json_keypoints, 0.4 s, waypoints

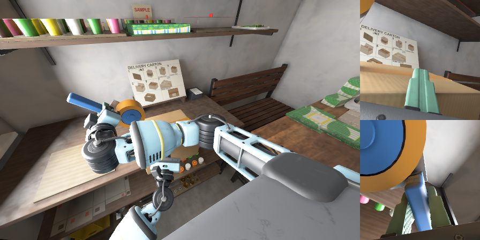R 608 51 346, 100 -2 2, 3 73 -68, 22. L 488 -145 186, 82 -47 33, -50 -87 0, 0. Base. Head -27 40. Camera 161 -37 597, 68 -34 -65, -45 -89 0
{"right": {"points": [487.6, 53.4, 342.9, 606.8, 35.0, 360.1, 608.3, 66.0, 331.5]}, "left": {"points": [390.2, -88.9, 145.7, 483.4, -153.7, 185.8, 493.3, -136.4, 185.8]}, "base": [0.0, 0.0, 0.000], "head": [-0.464, 0.702]}

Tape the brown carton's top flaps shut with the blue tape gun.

{"right": {"points": [489.2, 104.0, 327.2, 608.9, 95.4, 336.8, 609.4, 108.8, 321.6]}, "left": {"points": [391.5, -88.9, 143.3, 484.9, -153.9, 182.7, 494.9, -136.6, 182.6]}}
